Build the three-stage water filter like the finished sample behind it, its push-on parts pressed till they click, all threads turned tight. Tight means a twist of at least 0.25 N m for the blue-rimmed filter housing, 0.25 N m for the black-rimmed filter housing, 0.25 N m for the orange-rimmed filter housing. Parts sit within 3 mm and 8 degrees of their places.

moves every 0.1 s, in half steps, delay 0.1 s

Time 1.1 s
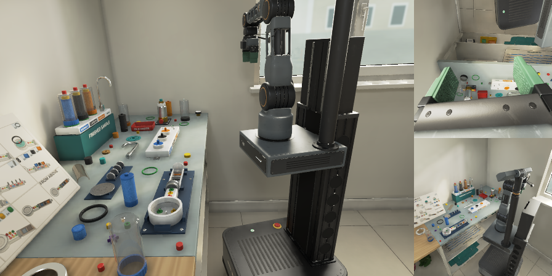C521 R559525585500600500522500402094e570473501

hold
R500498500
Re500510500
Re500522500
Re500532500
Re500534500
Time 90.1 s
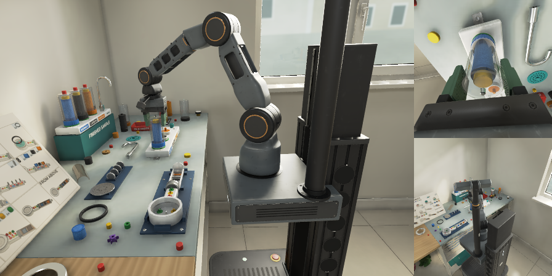C521 R449578493501600500401501517056e516491457

R500500500499616502500
R500500500499616502500
R500500500501616503500
R500500500501616503500
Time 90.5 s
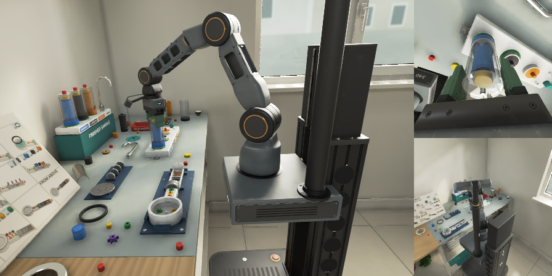C521 R449578493501600500446501584056e516491457

R500500500502616501500
R500500500500608500500
R500500500500570500500
R500500500500528500500
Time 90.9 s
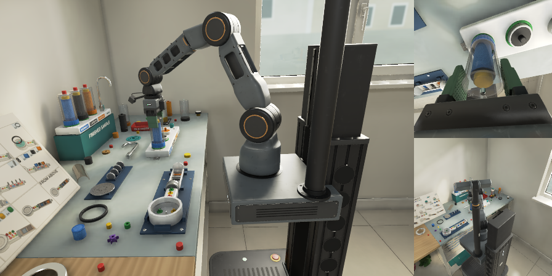C521 R449578493500600500521500598056e516491457

hold
hold
R500500500500500500510
hold
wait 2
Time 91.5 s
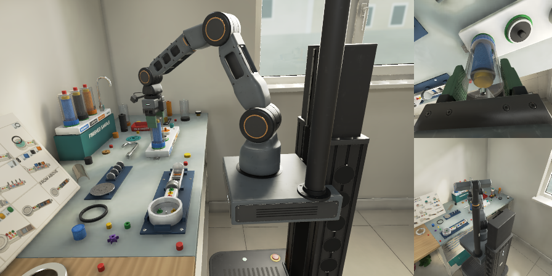C521 R449578493500600500526500597056e516491457

hold
hold
R500500500500492500500
R500500500500454500500
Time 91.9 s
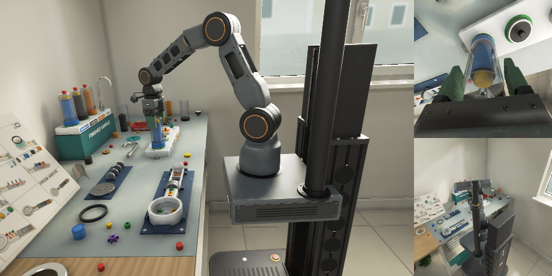C521 R449578493500600500526500597066e516491457

R500500500500412500500
R500500500502390501500
R500500500502386501500
R500498500500384500500
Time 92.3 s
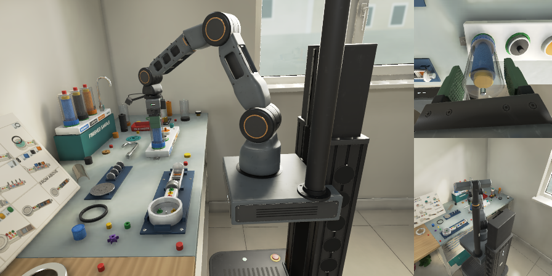C521 R449578493500600500475500597066e516491457

R500498500500384500500
R500500500500384500500
R500500500500384500500
R500500500500386500500
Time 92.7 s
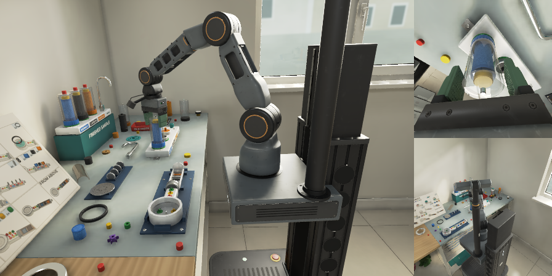C521 R449578493500600500411500546066e516490457

R500500500500384500500
R500500500500384500500
R500500500500384500500
R500500500502384501500
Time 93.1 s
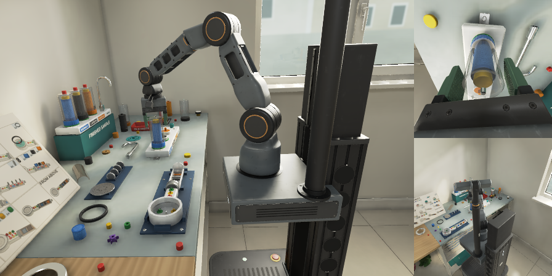C521 R449578493500600500406500467066e516491457

R502500501502384501500
R500500500500384500500
R500500500501386498500
R500500500500384500500
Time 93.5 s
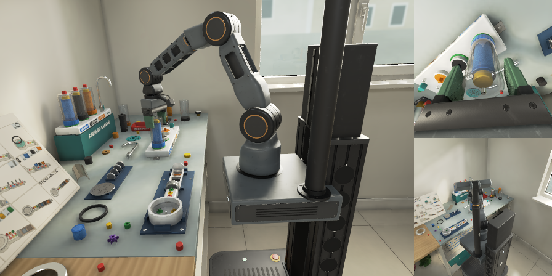C521 R449578493500600500461500408066e516490457

R500500500500384500500
R500500500500384500500
R500500500502386501500
R500500500502386501500
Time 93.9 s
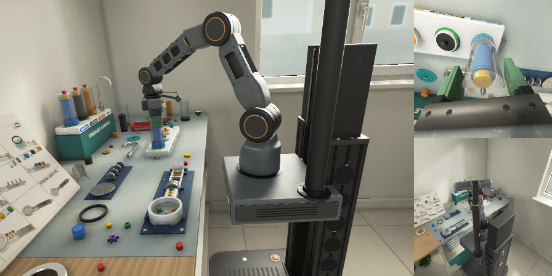C521 R449578493500600500542500409066e516491457

R500500500500384500500
R500500500500384500500
R500500500500384500500
R500500500502384501500
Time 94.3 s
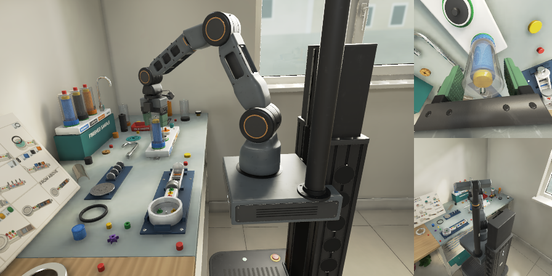C521 R449578493500600500595500469066e516491457

R500500500500384500500
R500500500500386500500
R500500500500394500500
R500500500502430501500
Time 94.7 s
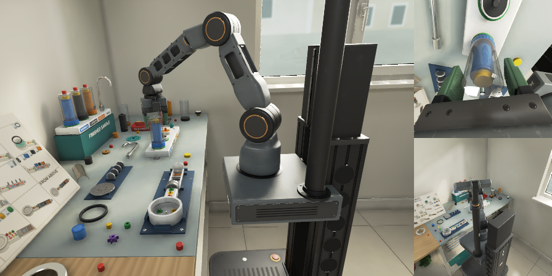C521 R449578493500600500587500549066e516491457

hold
R500500500500496500500
R500500500500500500484
hold
hold
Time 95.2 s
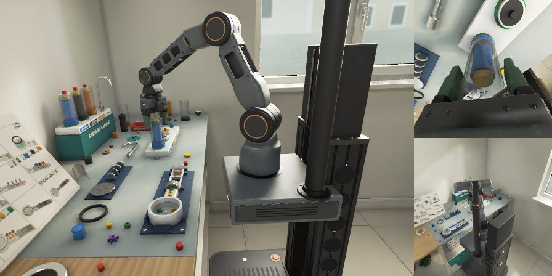C521 R449578493500600500568500573066e516490457

hold
hold
hold
hold
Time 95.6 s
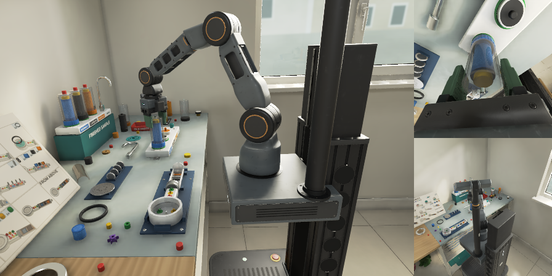C521 R449578493500600500568500573055e516490457

R500500500500500500493
R500500500500500500504
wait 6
R500500500500544500500
R500500500498590499500
R500500500498612499500
R500500500498612499500
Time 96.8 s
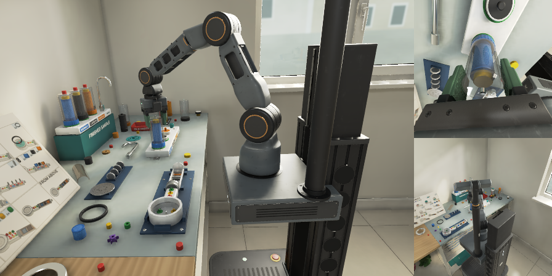C521 R449578493500600500591500541055e516490457

R500500500500612500500
R500500500500612500500
R500500500500614500500
R502500501499612502500
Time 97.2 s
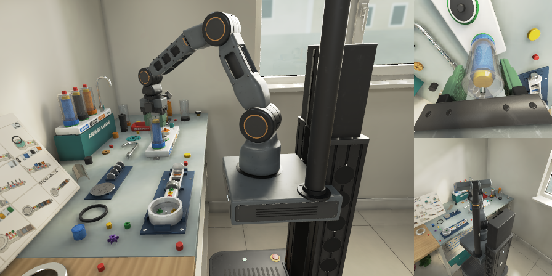C521 R449578493500600500593500463055e516491457

R502500501499612502500
R502500501499612502500
R502500501499614502500
R502500501499614502500
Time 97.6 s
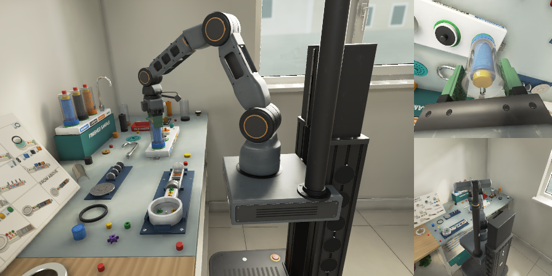C521 R449578493500600500538500407055e516491457

R502500501499612502500
R502500501499612502500
R500500500499614502500
R500500500499614502500
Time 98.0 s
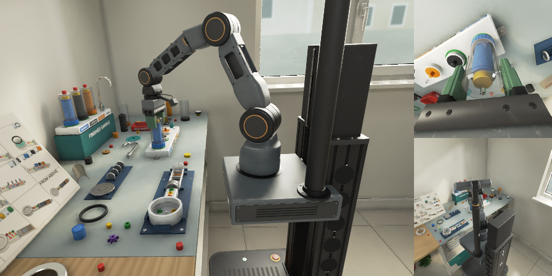C521 R449578493500600500459500409055e516491457

R501500498499614502500
R501500498499608502500
R501500498499592502500
R500500500499574502500
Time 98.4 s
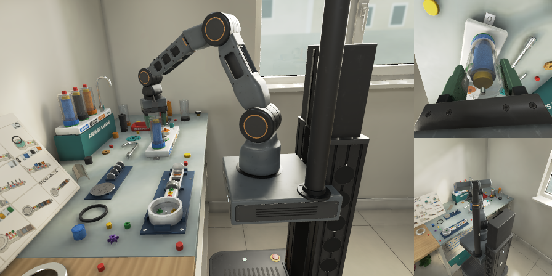C521 R449578493501600500407501464055e516491457

R500500500499556502500
R500500500500544500500
R500500500500534500500
R500500500499526502500
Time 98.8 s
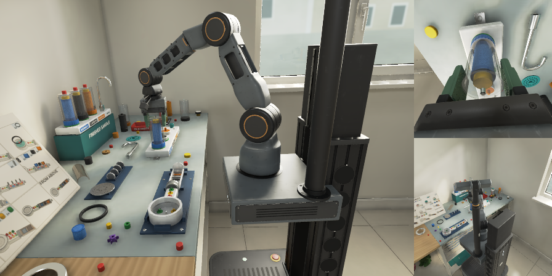C521 R449578493500600500400500499056e516491457

R500500500500516500500
hold
hold
R500500500499502502510
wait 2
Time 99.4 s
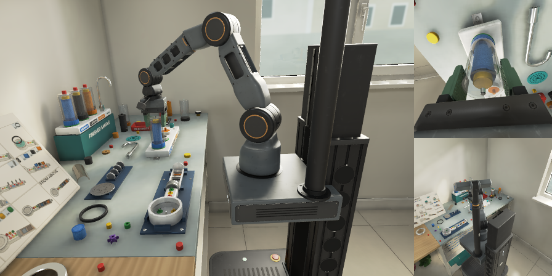C521 R449578493500600500400500507056e516491457

hold
hold
R500500500500502500500
R500494500
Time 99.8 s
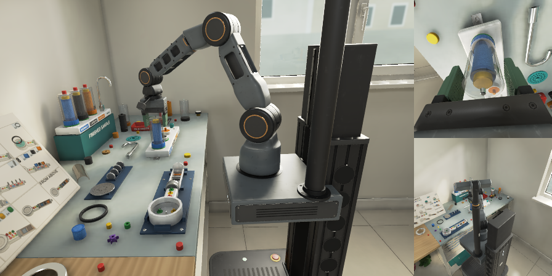C521 R449578493500600500400500507066e516491457

R500472500
R501446494500498500468
R508426472500492500500
R514424443500482500500
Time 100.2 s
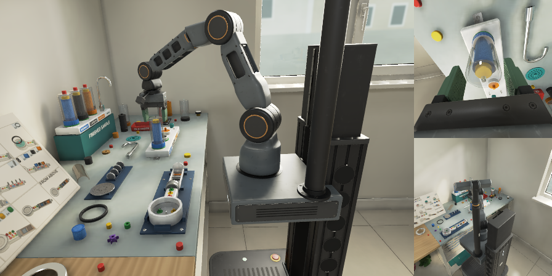C521 R449571492500600500400500507066e518490456

R524456409500468500500
R532496385500452500500
R533522375498442499500
R533528375498436499500
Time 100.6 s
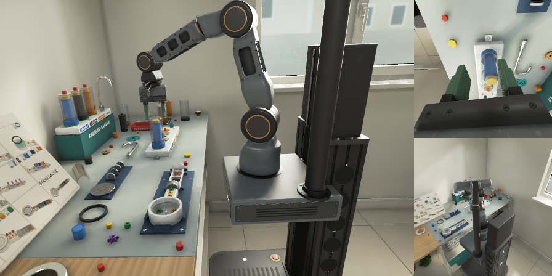C521 R454564473500600501402500481044e528485448

R532530376500432500500
R531530378500430500500
R530530384498430499500
R528528390498430499500
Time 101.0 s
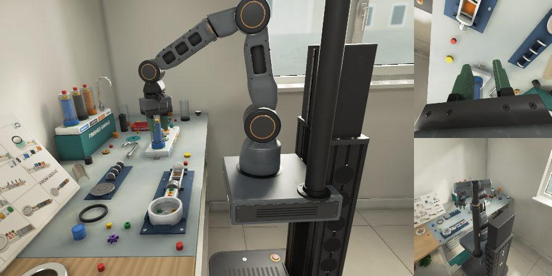C521 R461570447500600501422500437034e537484442

R529528393498428499500
R528526395498428499500
R525526395497430501500
R527526397497430501500
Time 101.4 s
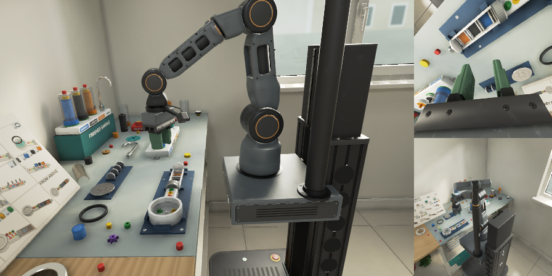C521 R467575426500600501462501408034e539483440

R528526395498430499500
R528526395500430500500
R527528392500430500500
R529528389498430499500
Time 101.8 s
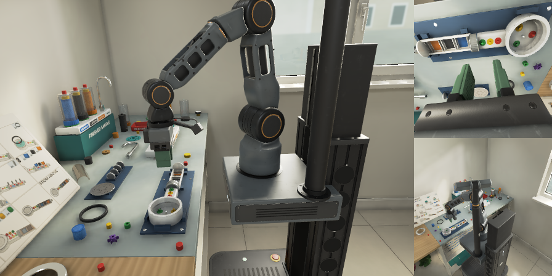C521 R472580404500600501511501401034e536484437

R528530383498430499500
R531530378497430501500
R532532374497434501500
R533534375498438499500
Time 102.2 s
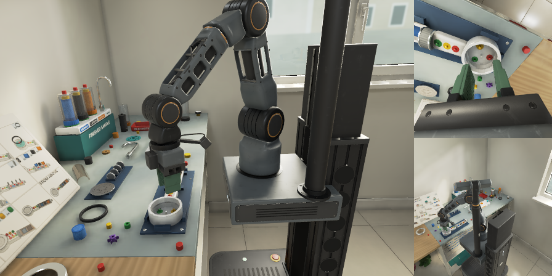C521 R479586380500600500557500418034e530486428

R528544390498450499500
R524550409498464499500
R516548437498480499500
R510542461499490502500
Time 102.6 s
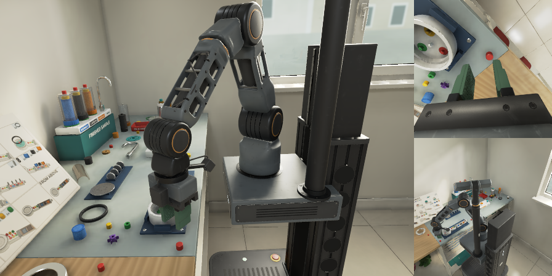C521 R484595360500600500580500440034e524491414

R503526483499496502500
hold
R498500499498500499500
hold
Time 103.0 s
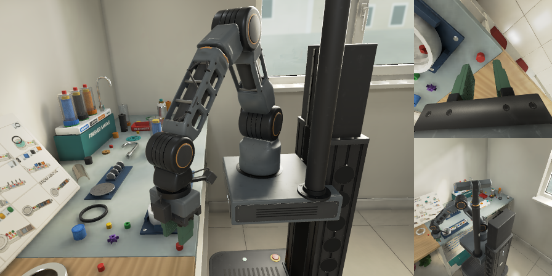C521 R485599356500600500581500442034e522494409

hold
R500512504
R497526508
R497534508
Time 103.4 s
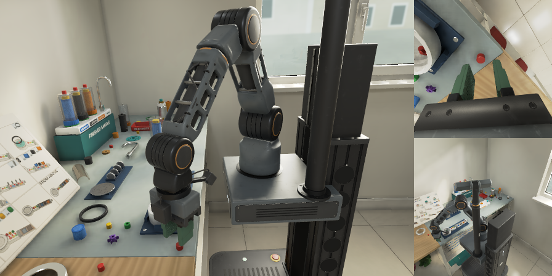C521 R485601357500600500581500442034e522494408

R498534503
R501530503502498501500
R502524501
R500512500500500500500
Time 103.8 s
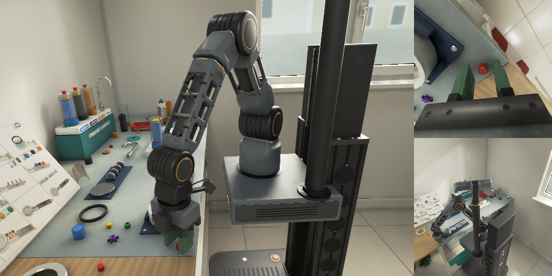C521 R485608358500600500582500443034e520497406

R500504500
hold
R500500500500500500466
hold
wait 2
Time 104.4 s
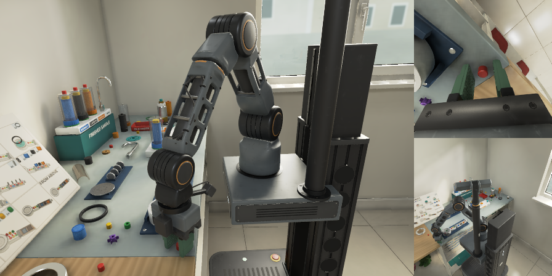C521 R485609357500600500582500442034e519497405

hold
hold
hold
hold
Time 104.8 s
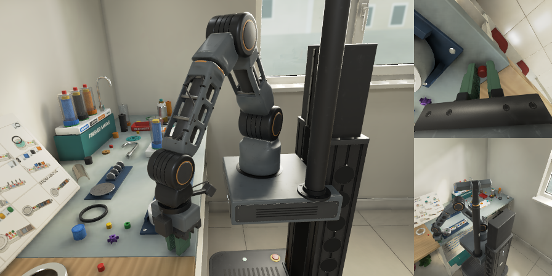C521 R485609357500600500582500442015e519497405

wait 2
R499474506
R497448517500504500500
R489426545500510500500
R482422571500518500500
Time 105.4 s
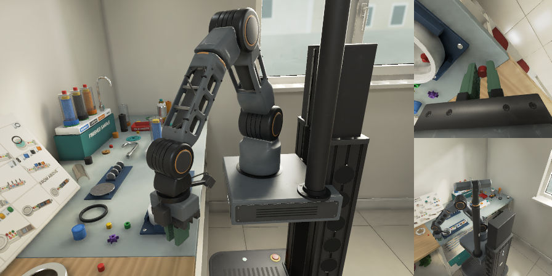C521 R484602360500600500581500441015e521495408

R473434596500526500500
R469450613500530500500
R467460621503534499500
R468460624503538499500
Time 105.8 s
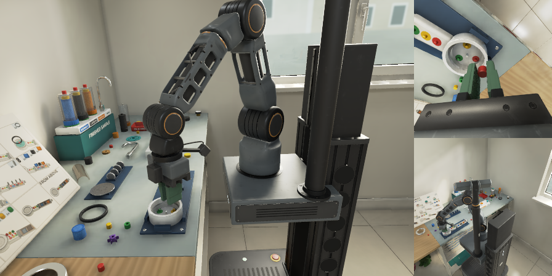C521 R479589380500600499568499427015e527487424

R468462624502540501500
R466462623502542501500
R466462623502542501500
R466462623503544499500
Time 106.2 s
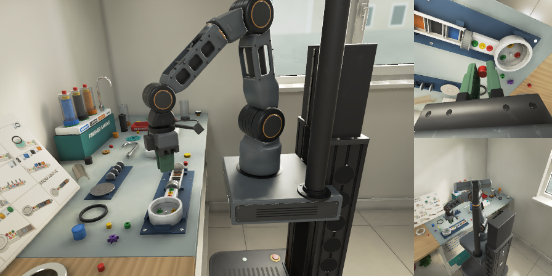C521 R472581405500600499545500411015e535484435

R468462624501546498500
R467462625500546500500
R467462625502546501500
R467462625503544499500
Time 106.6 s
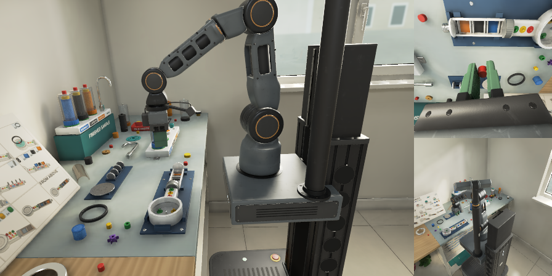C521 R465573430500600499514499401015e540483440

R466462623503542499500
R466462623503540499500
R465460624502540501500
R465462624502538501500
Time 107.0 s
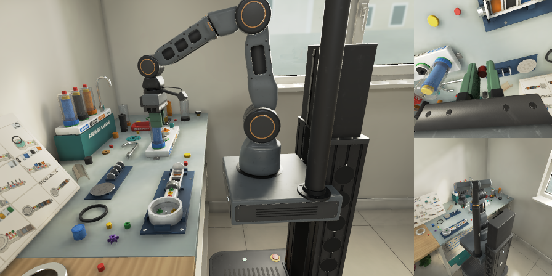C521 R459565455500600499485499401015e537483442

R465464624502534501500
R468470624503530499500
R471492611501526498500
R474514595500522500500
